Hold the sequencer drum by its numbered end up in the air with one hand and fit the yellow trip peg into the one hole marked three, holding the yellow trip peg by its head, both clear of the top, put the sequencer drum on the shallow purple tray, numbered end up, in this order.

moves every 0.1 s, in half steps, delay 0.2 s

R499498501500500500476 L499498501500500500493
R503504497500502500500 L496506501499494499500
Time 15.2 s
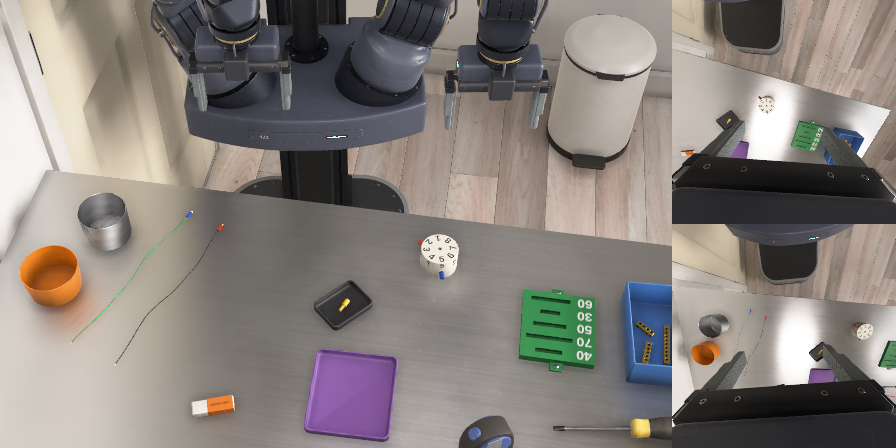C550 R461743506500600500600500500110e419696571 L551746498500600500600500500110e556698576

R508514488500506500460 L494516500500482497485
R517534471500514500460 L488536495499462493500
R527554449500522500460 L481560490499438490492
R536574433500530500460 L472582487496420487500
R542586424499534499460 L471596486494408484493
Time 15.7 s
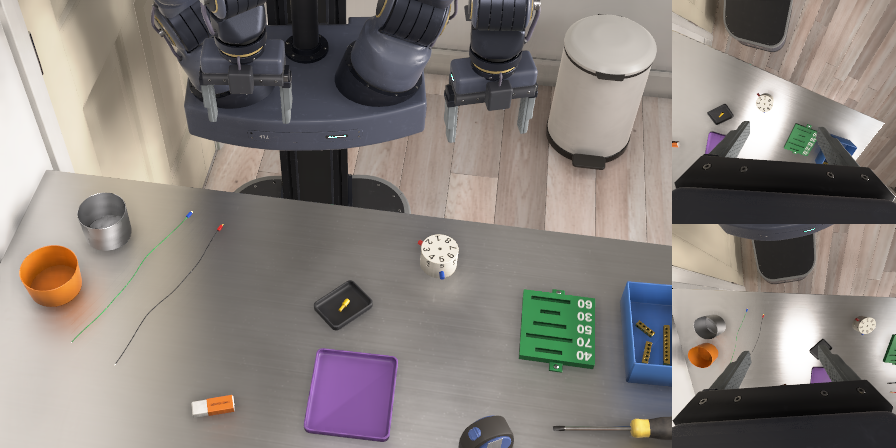C550 R464748502500600500600500493089e421697568 L549751497503600500598497519088e555698575

R545592422499536499460 L468604485490404482500
R544594417497538500462 L467606484487400482500
R546596416497538500500 L467606484484400482500
R544594420497536500500 L468602485481404482500
R538588431499532499500 L471598488481416485500
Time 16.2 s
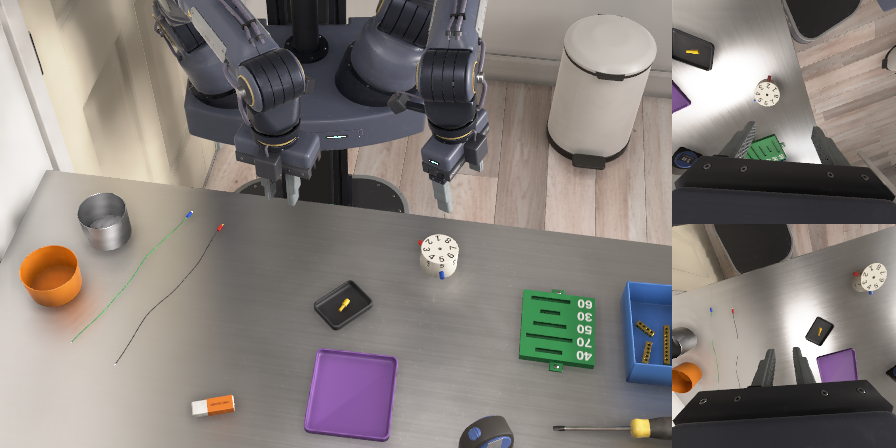C550 R475771482500600501593501463017e434707551 L541777493517598502551490586080e548699567

R529576445499524499500 L478586490484434488500
R519556467499516499500 L488562495488458492500
R511538485 L492540500493478495500
R502516496 L497518500
R499504501 L499506501
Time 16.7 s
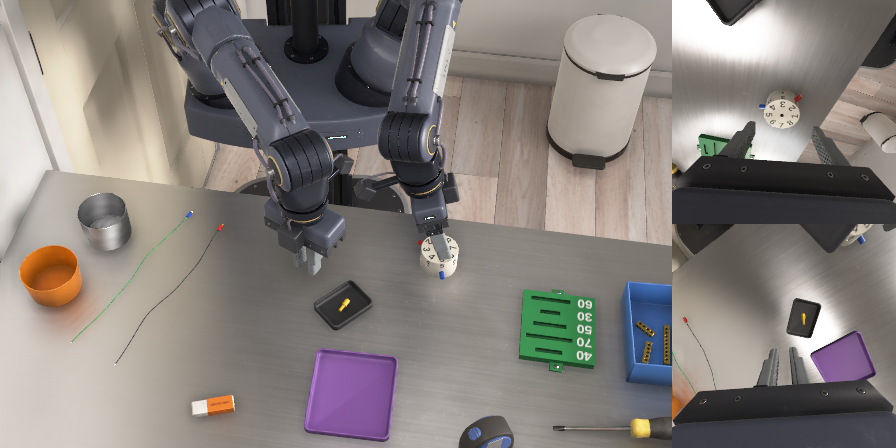C550 R483790467500600501582500443015e446723537 L536799490527596502493499600080e537704555

R499500501
hold
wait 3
R498496504 L498496504
hold
hold
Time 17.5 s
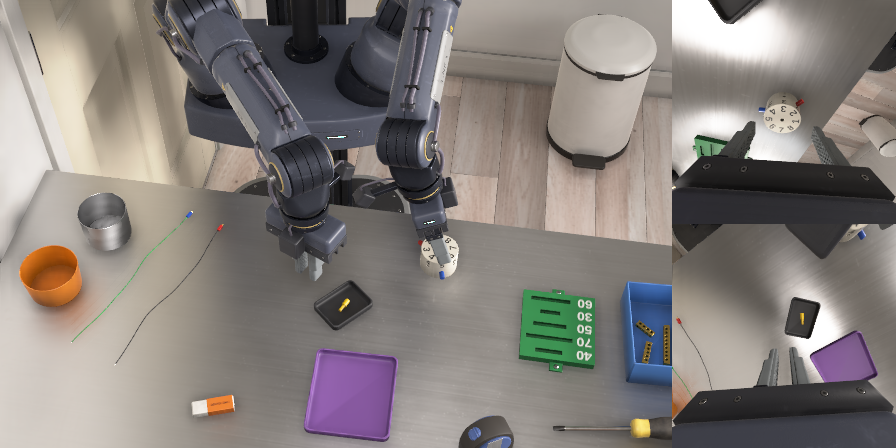C550 R484792467500600500582500443015e447724536 L536801490528596502492500600080e536704554

hold
L500508500
L501522499
L503536497
L501540499
L500532500
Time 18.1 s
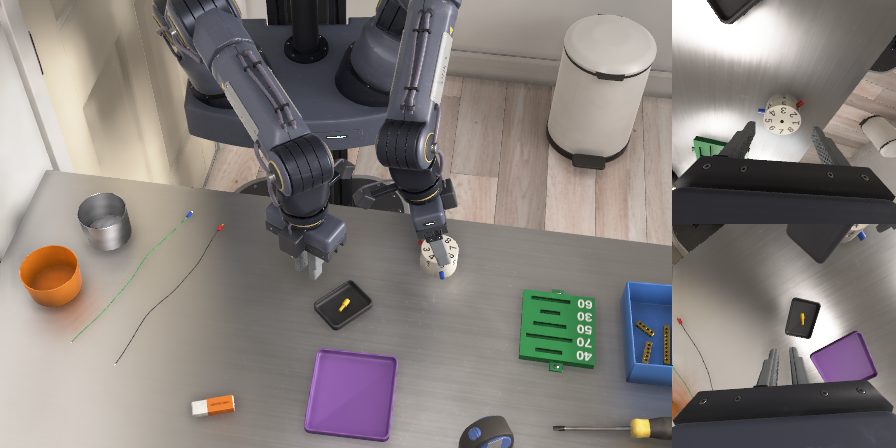C550 R484791467500600500582500443015e447724536 L536803490528596502492500600080e536705553

L499520501
L499508501
hold
hold
L499498501500500500460
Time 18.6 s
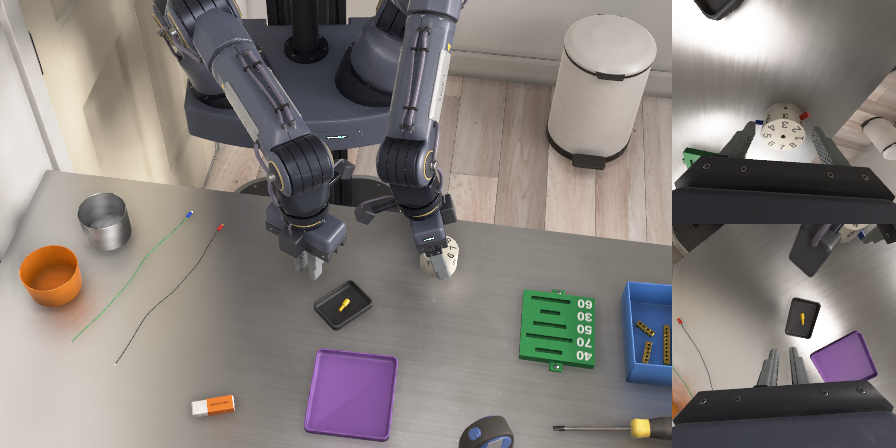C550 R484791467500600500582500443015e447724536 L536810489528596502492500600080e535707550

L499498501500500500460
L500500503500500500460
L500500503500500500460
L500500503500500500460
L500500503500500500490
L500498503500500500490
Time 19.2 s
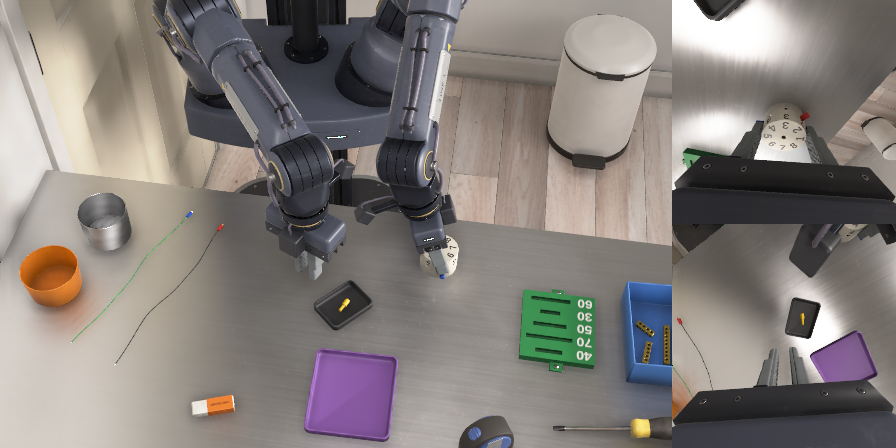C550 R484791467500600500582500443015e447724536 L536810489528596503492500600059e535708550

L499490501500500500490
L500480500500502500500
L502462493501512501500
L506446486503526506500
L510436469503550519500
L517436456503572530500
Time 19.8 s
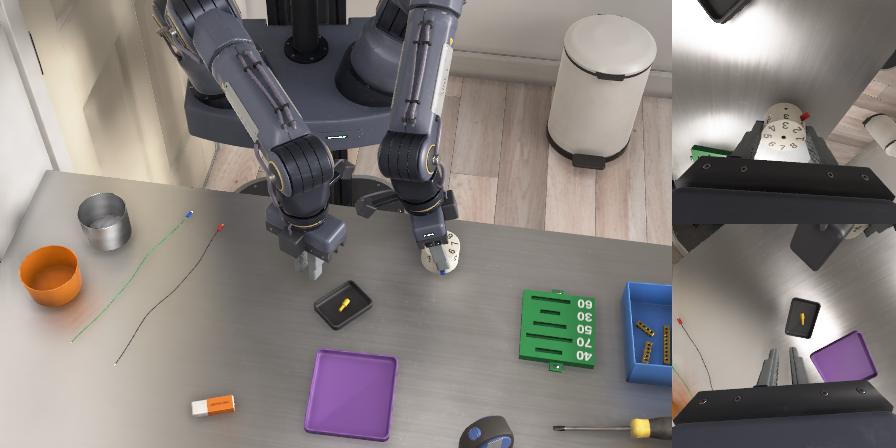C550 R484791467500600500582500443015e447724536 L537805488527596502498499600059e536707551

L517440444495588539500
L517444441485594546500
R511508501 L516452437473598545500
R527522500 L516466440464598543500
R544538498500496500500 L515480441455592540500e588554488
